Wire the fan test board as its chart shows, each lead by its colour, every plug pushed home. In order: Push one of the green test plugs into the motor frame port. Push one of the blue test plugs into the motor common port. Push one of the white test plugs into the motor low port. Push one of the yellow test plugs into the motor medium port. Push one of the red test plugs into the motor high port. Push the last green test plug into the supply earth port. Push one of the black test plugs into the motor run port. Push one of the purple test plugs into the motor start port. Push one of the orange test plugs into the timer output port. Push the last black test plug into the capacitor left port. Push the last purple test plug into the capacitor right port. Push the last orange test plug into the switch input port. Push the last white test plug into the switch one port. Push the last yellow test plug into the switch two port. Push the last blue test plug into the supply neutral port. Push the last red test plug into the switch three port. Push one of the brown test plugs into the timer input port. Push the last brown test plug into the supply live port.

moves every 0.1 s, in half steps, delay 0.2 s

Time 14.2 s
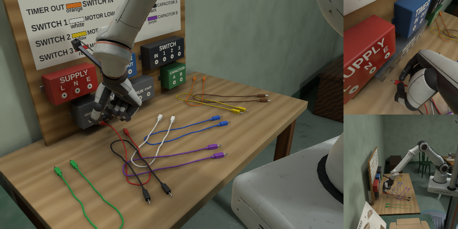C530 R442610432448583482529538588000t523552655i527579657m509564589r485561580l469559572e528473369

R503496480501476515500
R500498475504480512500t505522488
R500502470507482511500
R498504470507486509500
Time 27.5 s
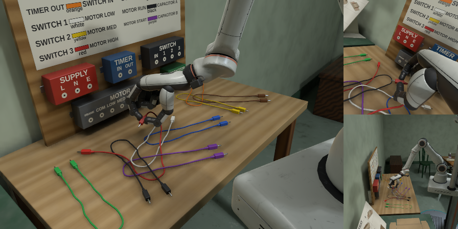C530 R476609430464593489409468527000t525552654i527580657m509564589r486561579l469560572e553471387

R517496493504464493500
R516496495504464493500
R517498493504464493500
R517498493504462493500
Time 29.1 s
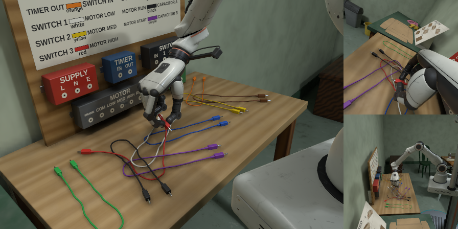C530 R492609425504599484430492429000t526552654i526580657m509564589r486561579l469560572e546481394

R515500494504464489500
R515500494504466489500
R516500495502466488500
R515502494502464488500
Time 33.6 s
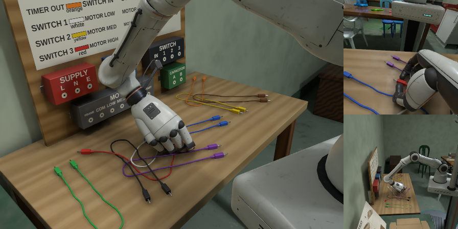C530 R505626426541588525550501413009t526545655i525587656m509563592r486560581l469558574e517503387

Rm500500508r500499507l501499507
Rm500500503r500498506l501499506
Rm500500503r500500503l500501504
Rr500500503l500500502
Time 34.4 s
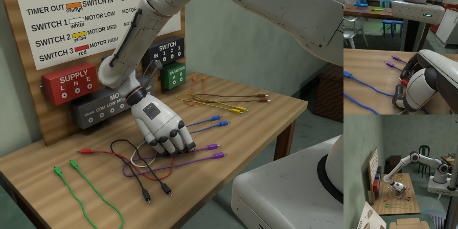C530 R505626426541588525550501413010t525544655i525590656m509561605r486557594l469555584e517503387

R493470496
R495478496
hold
Rm499501501
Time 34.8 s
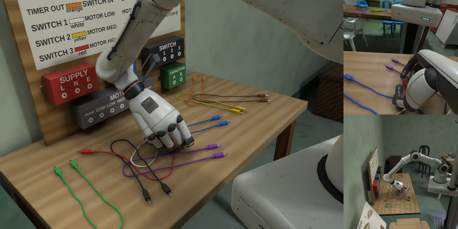C530 R504621426541588525550501413010t525544655i525590656m509561605r486557594l470555584e517500386

hold
hold
R501492498502508501500i500499500
R498486495504516501500
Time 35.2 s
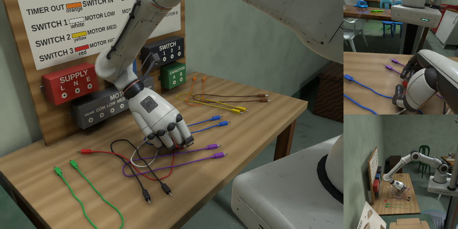C530 R504621426542588524549501413010t525544655i525590656m508562605r486557594l470555584e517500386

R496480494505522504500
R494476494507528504500
R492474493509532505500
R491476490506534506500
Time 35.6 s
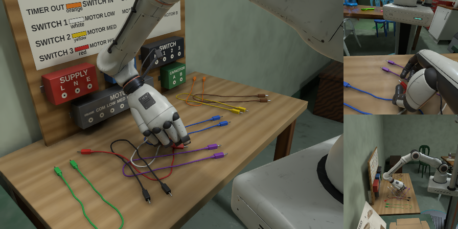C530 R503617424543588522535506407010t525544655i525590657m508562605r486557594l470555584e520497386

R489476488506536506500
R489478488506536506500
R487482489507536504500
R485484488505536504500
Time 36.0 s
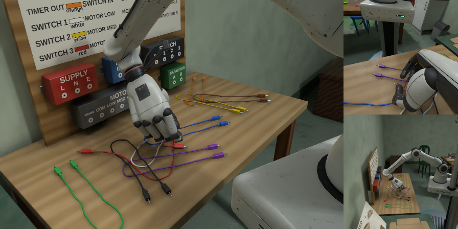C530 R500612422544588515509512401010t525544655i525590657m508562605r486557594l470555584e524492387

R483484488504536506500
R483484488506536506500
R481488487507536504500
R479490488505536504500
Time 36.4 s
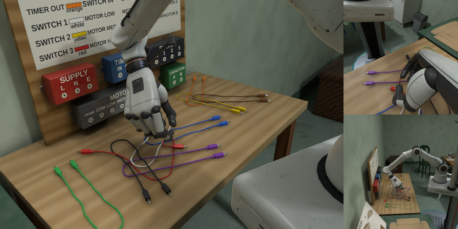C530 R496609419544589507482517403010t525544655i525590657m508562605r486557594l470555584e527488387

R479492488504536506500
R477490488504536506500
R477492486504536506500
R477494488505536504500
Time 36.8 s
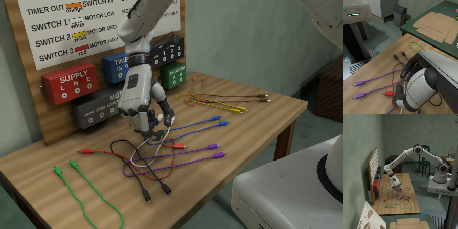C530 R491608416543590499456520413010t525544655i525590657m508562605r486557594l470555584e530485386

R477494488505536504500
R474494489504536506500
R474494489504536506500
R474494489505536504500
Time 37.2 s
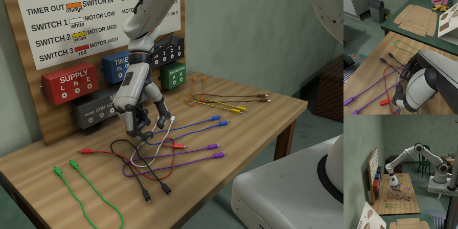C530 R484607413539592491433522429010t525544655i525590657m508562605r486557594l470555584e533480385

R474494489505536504500
R474496489504536506500
R474496489504536506500
R474496489503536503500
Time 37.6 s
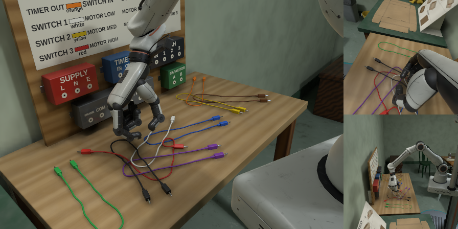C530 R478607410534593484416522451010t525544655i525590657m508562605r486557594l470555584e536476382

R474494489503536503500
R474496489504536506500
R474496489504536506500
R472496488505536504500
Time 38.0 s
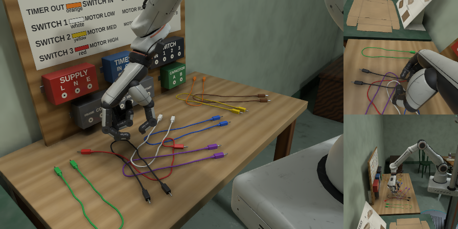C530 R471606407526594478405521477010t525544655i525590657m508562605r486557594l470555584e538471378

R472496488505536504500
R472496488505536504500
R474496489503534503500
R472496490503536503500
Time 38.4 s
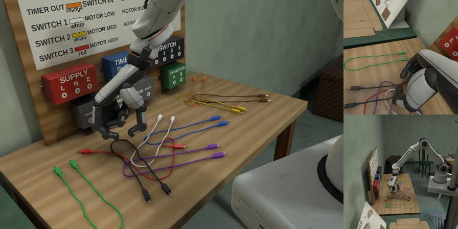C530 R464606405516595474402519507010t525544655i525590657m508562605r486557594l470555584e539468373

R474496491505536504500
R474496489505536504500
R476496490503536503500
R476498490503536503500
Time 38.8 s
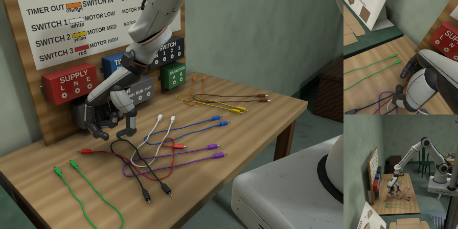C530 R457606403507596473407516534010t525544655i525590657m508562605r486557594l470555584e539465368

R476498490505536504500
R475498487505536504500
R475498487505536504500
R477496488505536504500
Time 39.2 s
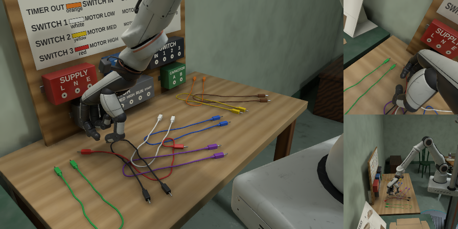C530 R451606401498597474418513556010t525544655i525590657m508562605r486557594l470555584e538463363

R479496488502534505500
R477496488502536505500
R479500488505536504500
R479498488505536504500
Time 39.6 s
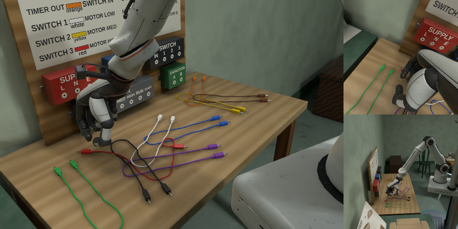C530 R445606399488597478436509576010t525544655i525590657m508562605r486557594l470555584e536462358

R481498489503536503500
R481500487502536505500
R481502487504534506500
R481500487504534506500
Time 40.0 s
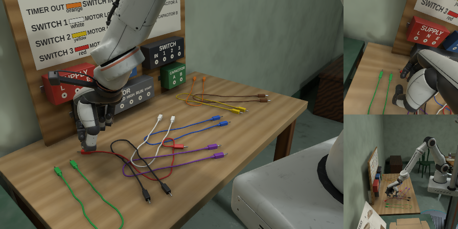C530 R440606397479597485460505591010t525544655i525590657m508562605r486557594l470555584e532463353

R482500485504536506500
R484502486504536506500
R483502488504534506500
R483504488502534505500
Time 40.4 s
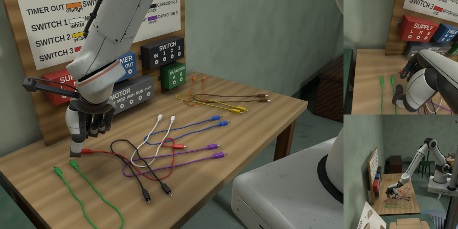C530 R436606395472596495486501599010t525544655i525590657m508562605r486557594l470555584e526465348

R486504487502536505500
R486506485504536506500
R486506485504534506500
R488506485504534508500
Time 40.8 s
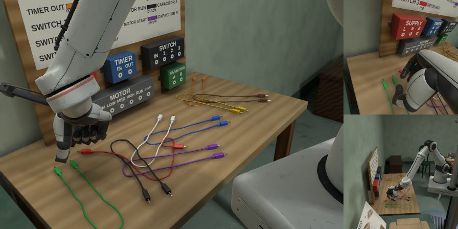C530 R432607393467594506513498599010t525544655i525590657m508562605r486557594l470555584e519470344

R487506487504536508500
R489508488504536506500
R489510488504536506500
R489512488504536508500
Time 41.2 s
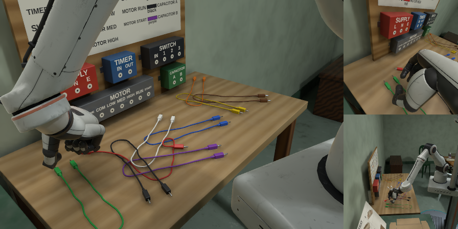C530 R429608391465592518539497592010t525544655i525590657m508562605r486557594l470555584e512476340

R491512489504534508500
R491514489504534508500
R493516491502532507500
R494516492502526505500
